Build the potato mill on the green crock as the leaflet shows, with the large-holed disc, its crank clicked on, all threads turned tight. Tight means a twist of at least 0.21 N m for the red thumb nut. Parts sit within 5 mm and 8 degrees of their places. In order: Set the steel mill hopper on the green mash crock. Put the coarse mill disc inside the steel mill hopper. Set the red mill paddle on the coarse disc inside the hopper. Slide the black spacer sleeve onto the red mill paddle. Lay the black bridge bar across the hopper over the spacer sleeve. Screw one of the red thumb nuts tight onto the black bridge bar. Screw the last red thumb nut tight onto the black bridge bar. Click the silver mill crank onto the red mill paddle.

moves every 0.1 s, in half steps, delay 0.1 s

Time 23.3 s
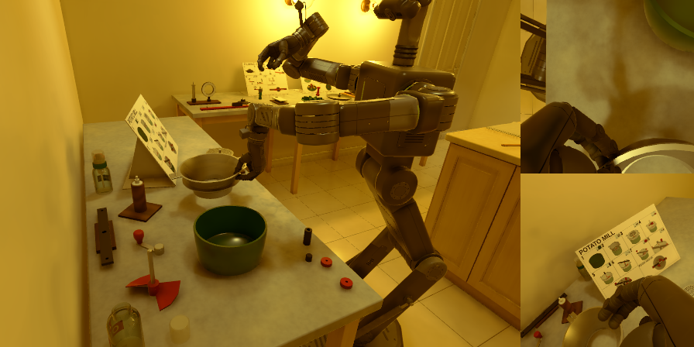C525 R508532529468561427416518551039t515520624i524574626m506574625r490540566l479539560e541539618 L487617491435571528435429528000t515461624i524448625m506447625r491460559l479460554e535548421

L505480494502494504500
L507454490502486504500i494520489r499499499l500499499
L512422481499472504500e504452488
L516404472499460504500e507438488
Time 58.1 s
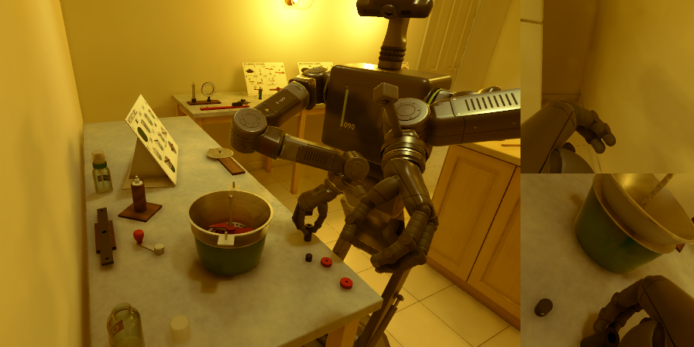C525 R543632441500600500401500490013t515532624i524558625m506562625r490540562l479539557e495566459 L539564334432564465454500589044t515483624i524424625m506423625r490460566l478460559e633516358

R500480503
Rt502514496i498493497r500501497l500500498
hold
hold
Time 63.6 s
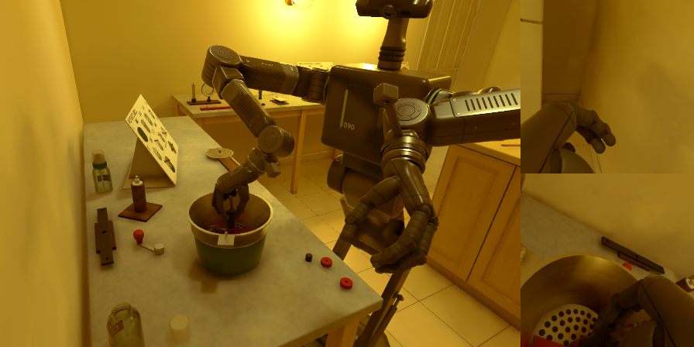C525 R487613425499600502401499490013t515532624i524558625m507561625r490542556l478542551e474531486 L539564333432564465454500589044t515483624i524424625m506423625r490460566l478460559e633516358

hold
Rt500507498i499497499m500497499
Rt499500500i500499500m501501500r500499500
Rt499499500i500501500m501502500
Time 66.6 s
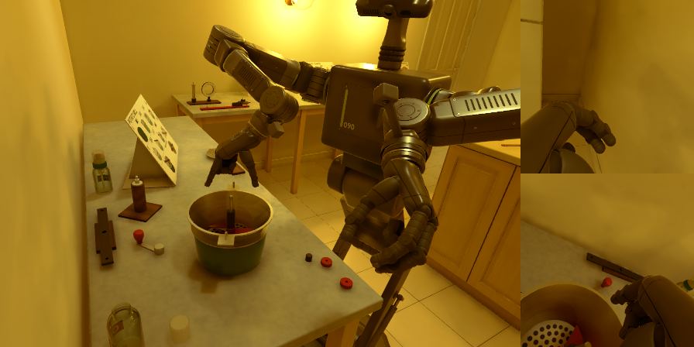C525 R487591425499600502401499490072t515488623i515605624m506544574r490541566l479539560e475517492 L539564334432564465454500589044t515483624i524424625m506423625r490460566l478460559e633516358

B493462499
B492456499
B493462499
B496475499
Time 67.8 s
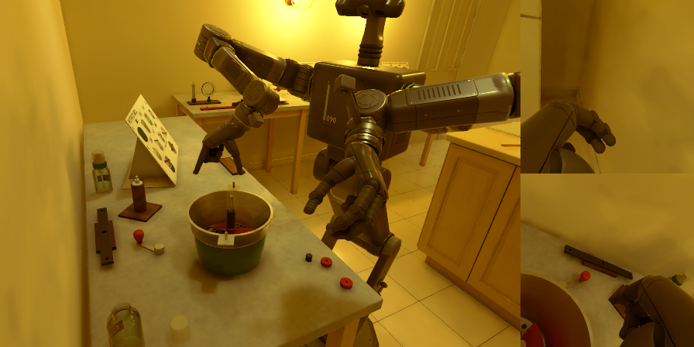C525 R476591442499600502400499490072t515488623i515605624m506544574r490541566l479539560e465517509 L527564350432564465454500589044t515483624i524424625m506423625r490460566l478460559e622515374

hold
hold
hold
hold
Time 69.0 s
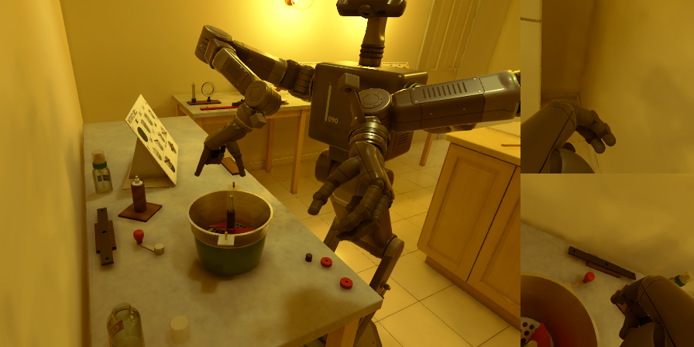C525 R480591437499600501400499490072t515488623i515605624m506544574r490541566l479539560e469517502 L531563346432564464454501589044t515483624i524424625m506423625r490460566l478460559e626516368

B505532502
B503518501
hold
hold
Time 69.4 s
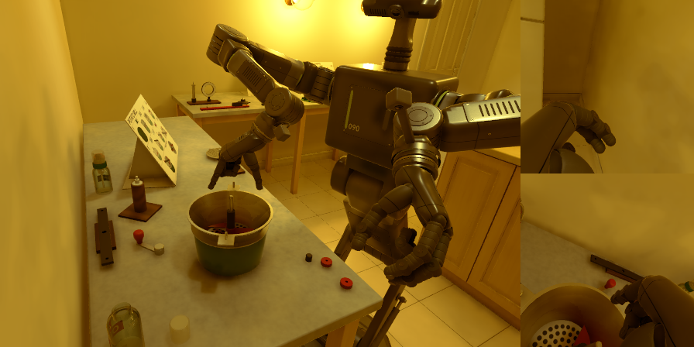C525 R490591421498600503401498490072t515488623i515605624m506544574r490541566l479539560e476517490 L542565330432564465454499589044t515483624i524424625m506423625r490460566l478460559e634516357

hold
hold
hold
hold
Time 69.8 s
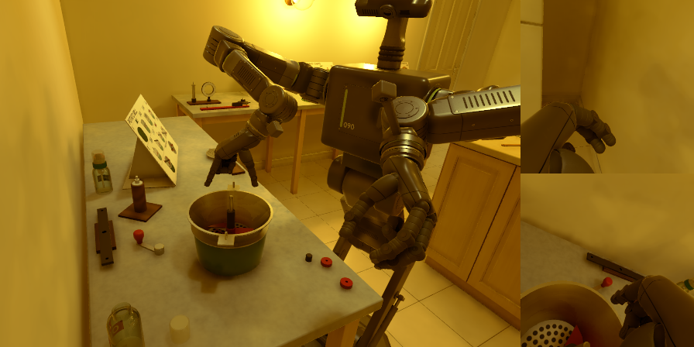C525 R487591425499600502401499490072t515488623i515605624m506544574r490541566l479539560e476517491 L539563334432564464454500589044t515483624i524424625m506423625r490460566l478460559e634516357

hold
hold
hold
hold
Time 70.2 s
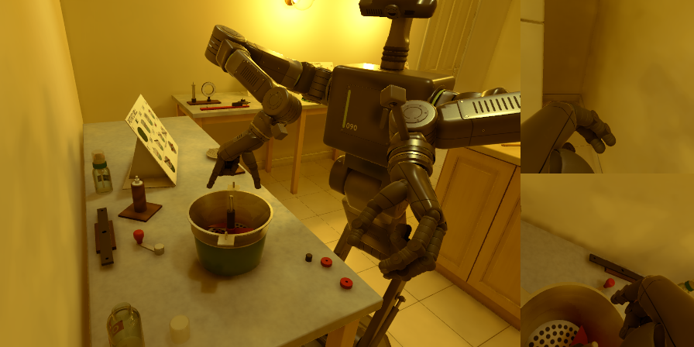C525 R489591423499600502401499490072t515488623i515605624m506544574r490541566l479539560e476517490 L540564332432564465454500589044t515483624i524424625m506423625r490460566l478460559e634516357

hold
hold
hold
hold
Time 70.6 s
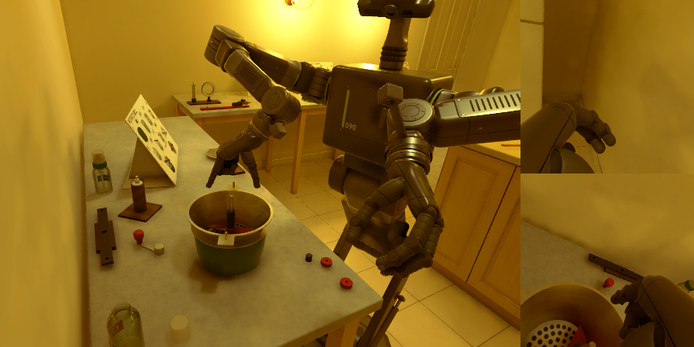C525 R488591424499600502401499490072t515488623i515605624m506544574r490541566l479539560e476517490 L540564332432564465454500589044t515483624i524424625m506423625r490460566l478460559e634516357

hold
hold
hold
hold
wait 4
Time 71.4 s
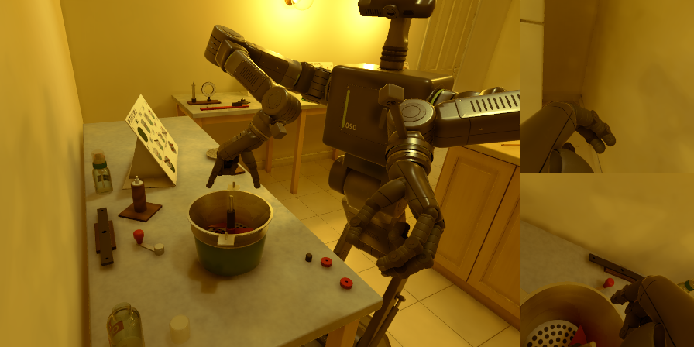C525 R488591424499600502401499490072t515488623i515605624m506544574r490541566l479539560e476517490 L540564332432564465454500589044t515483624i524424625m506423625r490460566l478460559e634516357

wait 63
R466498509500496500500t500506502i500498501
R431498516500494500500t500513502i500493502
R398498523498492499500t500515500i499489501
R384498526498490499500t500512497i500488500
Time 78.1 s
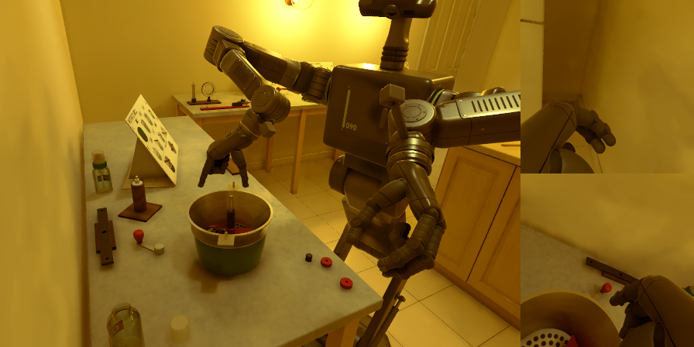C525 R483591425499600502401499488065t515493624i515602625m506544574r490541566l479539560e474518494 L540564332432564465454500589044t515483624i524424625m506423625r490460566l478460559e634516357

R375498527497488500500t500509492i500489495
R372498527499488502500t501511485i500489487
R376498525499488502500t501510486i501488484
R374498526500488500500t500505492i501490488
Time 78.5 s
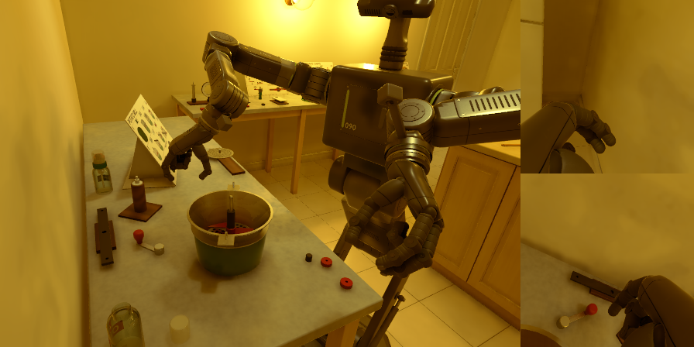C525 R456591430499600502402499479036t516513613i515582616m506544574r490541566l479539560e471521509 L540564332432564465454500589044t515483624i524424625m506423625r490460566l478460559e634516357

R375500527498488499500t500505496i500497494e496514539
R375504527497488500500t499500500i499502500
R375514524497488500500t500503499i500498499m500500499r500500499l500501499
R380530523499486502500i500498500m500499500
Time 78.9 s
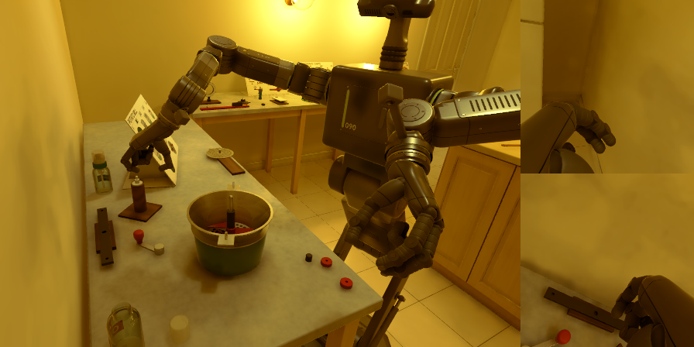C525 R431591435500600501404500471029t516517608i516578608m506544574r490541566l479539560e469525518 L540564332432564465454500589044t515483624i524424625m506423625r490460566l478460559e634516357

R392552521499488502500t501503498i501497498
R401572519499488502500t501500499i500499500m500500501l501500501
R421592516498488499500r500500501
R434604511498488499500t500499500
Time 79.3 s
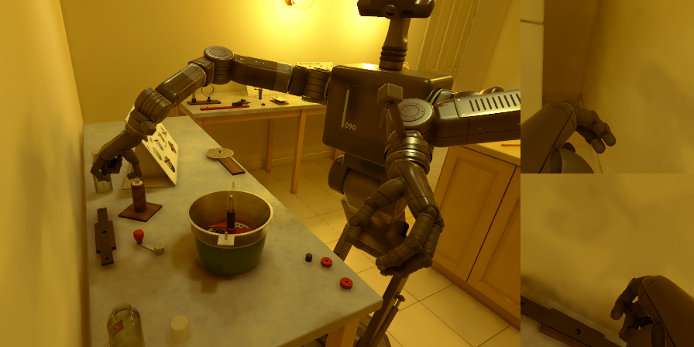C525 R410603439500600501407500463025t516519606i516575607m506543574r490541566l479539559e468533517 L540564332432564464454500589044t515483624i524424625m506423625r490460566l478460559e634516357

R448608509497488500500
R461604506499490502500
R474596505499492502500
R486580499499494502500
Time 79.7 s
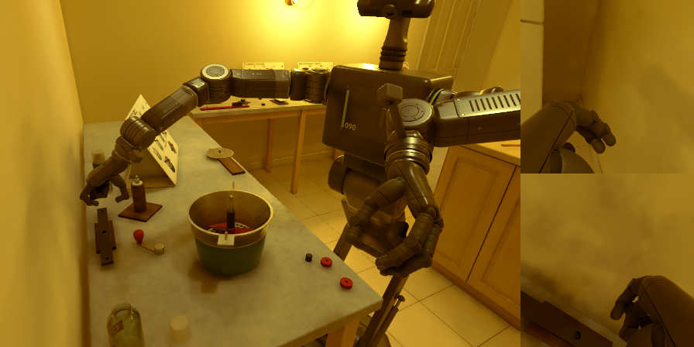C525 R399623441500600501410501456026t516519606i516575608m506544575r490541566l479539560e467546511 L540564332432564464454500589044t515483624i524424625m506423625r490460566l478460559e634516357

R496548499
hold
hold
hold
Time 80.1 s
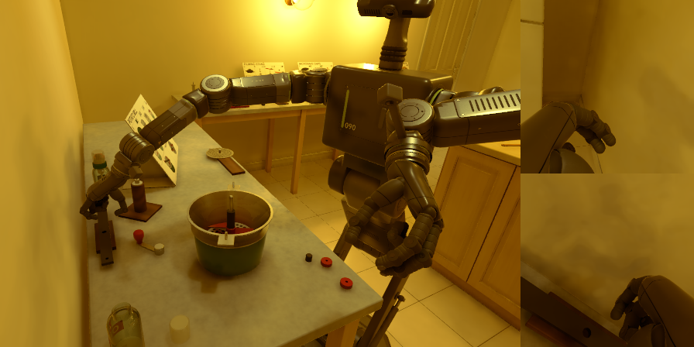C525 R398632441500600500411500454026t516519606i516575608m506544575r490541566l479539560e468553506 L540564332432564464454500589044t515483624i524424625m506423625r490460566l478460559e635516357

hold
hold
R504498498
hold
R504498498
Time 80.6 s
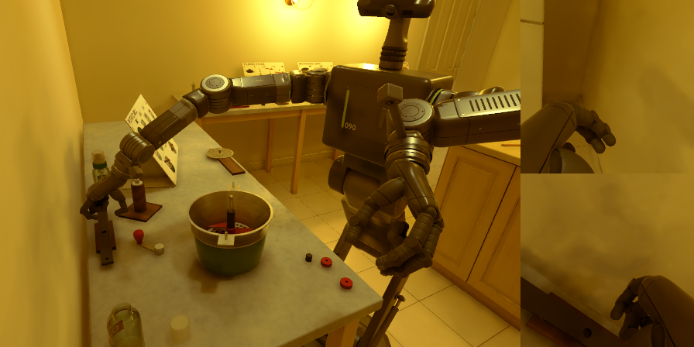C525 R398632440500600500411500455026t516519606i516575608m506544575r490541566l479539560e468553506 L540564332432564464454500589044t515483624i524424625m506423625r490460566l478460559e634516357

hold
hold
hold
R499516494
R497536488
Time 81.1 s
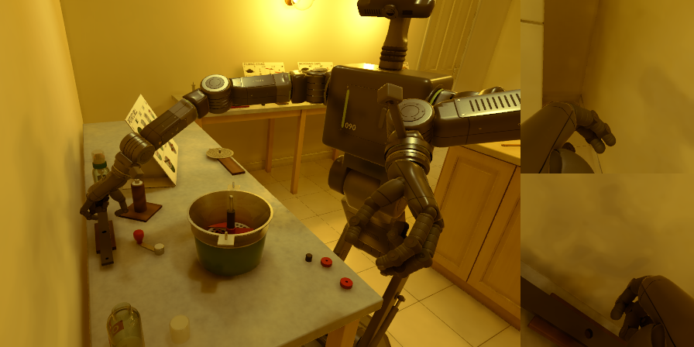C525 R398632440500600500411500455026t516519606i516575608m506544575r490541566l479539560e468553506 L540564332432564464454500589044t515483624i524424625m506423625r490460566l478460559e634516357

R497548488
R498546493500498500500
R500538497
R500528500t500502500i500497500
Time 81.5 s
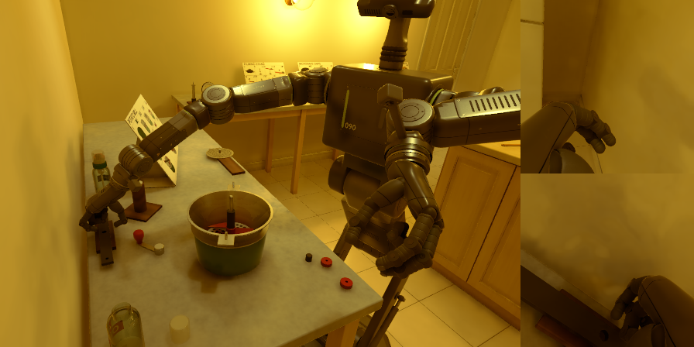C525 R397641438500600500411500454026t516519606i516575608m506544575r490541566l479539560e470560500 L540564332432564465454500589044t515483624i524424625m506423625r490460566l478460559e634516357

R502514501t501504500i501495500
Rt501504500i501495500
Ri501495500
R502498501t500502500i500495500
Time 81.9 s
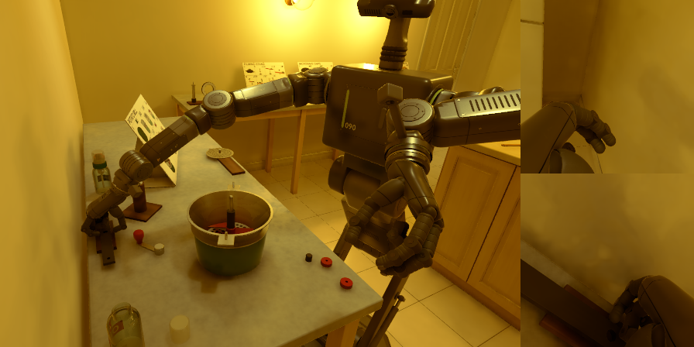C525 R397644438500600500411500454020t517522606i517570608m506544575r490541566l479539560e471564498 L540564332432564464454500589044t515483624i524424625m506423625r490460566l478460559e635516357

Rt500503500i500495500
Rt500503500i500495500
Rt501504500i501495500
Rt500500499i500498499r500500499l500500499
Rt500503498i501496497m500500497r500500497l500500498
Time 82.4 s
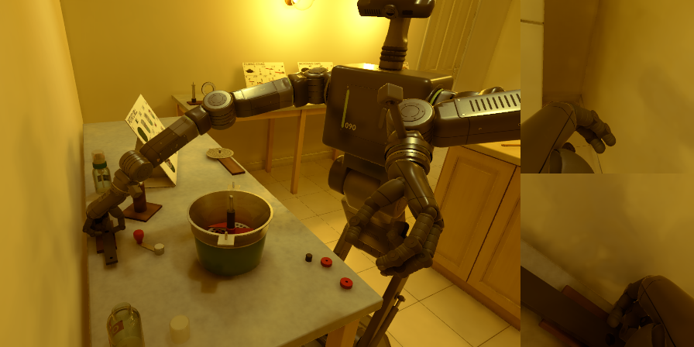C525 R397644438500600500411500454014t517525607i518564608m506544575r490541566l479539560e472564497 L540564332432564464454500589044t515483624i524424625m506423625r490460566l478460559e635516357

Rt500507497i501494496l500500497
Rt500507498i501493497m500500497r500500497
R503494502t500507498i501491497m500500497r500500497l501500497
R505484504m500500497r500500497
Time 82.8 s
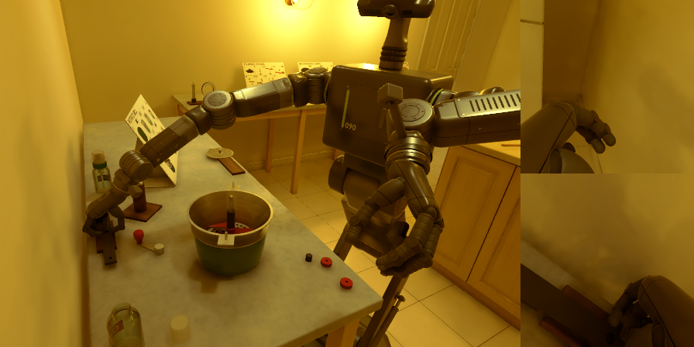C525 R397644438500600500411500454013t517526606i517565608m506544572r490541563l479539557e472564497 L540564332432564464454500589044t515483624i524424625m506423625r490460566l478460559e634516357

R506470505m500500497r500500497l501501498
R512450507i502491496m500500497r500500497l500500498
R517440510
R516454509m500500497r500501497l500500498
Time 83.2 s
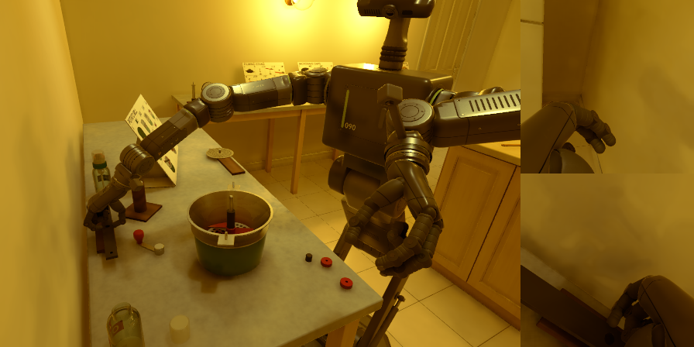C525 R398638439500600500411500454013t517526607i518565608m506544567r490540559l479540554e470559502 L540564332432564465454500589044t515483624i524424625m506423625r490460566l478460559e634516357

hold
Rm500500497l500501498
R501498498
Rm500501498r499501499l500501499
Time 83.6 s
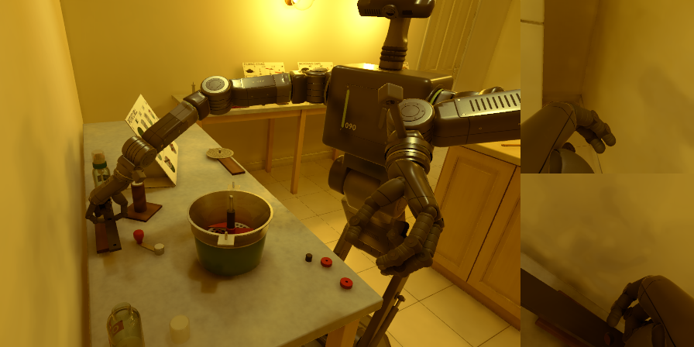C525 R399634439500600500411500454013t517527607i518565608m506544564r490541557l479540552e468554506 L540564332432564464454500589044t515483624i524424625m506423625r490460566l478460559e634516357

hold
R504490501
R507464500500504500500e496472505
R514432498498506499500e492452514
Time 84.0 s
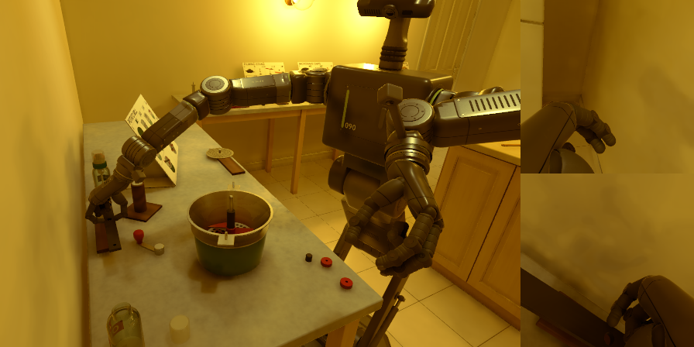C525 R400634439500600500411500454013t517527607i518565608m506545563r490542556l478541551e468554506 L540564332432564465454500589044t515483624i524424625m506423625r490460566l478460559e634516357

R525398494498510499500
R534382491500512500500
R540368487500514500500
R541368488500514500500
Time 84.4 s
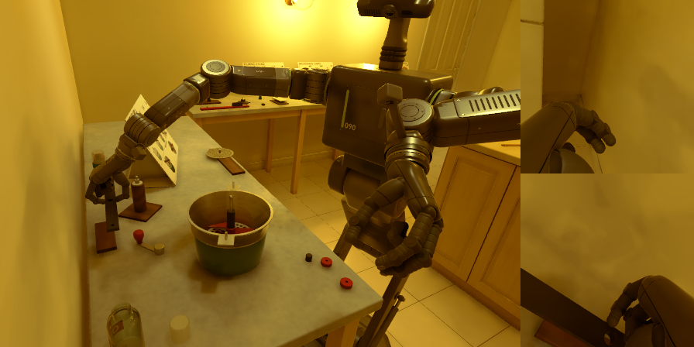C525 R404614438500600499408500460013t517527607i518565608m506545563r490542556l478541551e467542511 L540564332432564464454500589044t515483624i524424625m506423625r490460566l478460559e635516357

R548370486500516497500
R558374483500516497500
R575390476500514497500e513434500
R594406471500514500500e513440492
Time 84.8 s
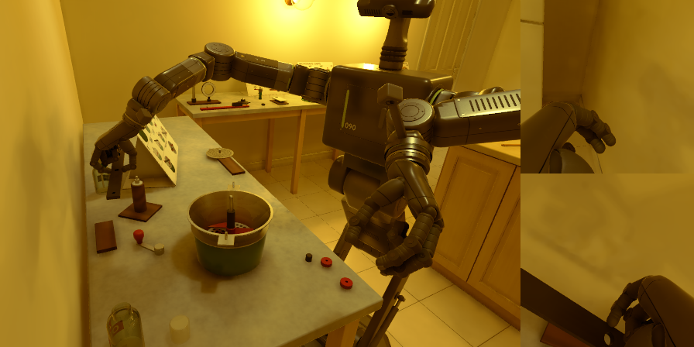C525 R414590435501600498405500470013t517527607i518565608m506545563r490542556l478541551e468530515 L540564332432564464454500589044t515483624i524424625m506423625r490460566l478460559e634516357

R612434464500514500500e513450482
R623456459500516500500
R629480457500516497500
R634490458500516497500
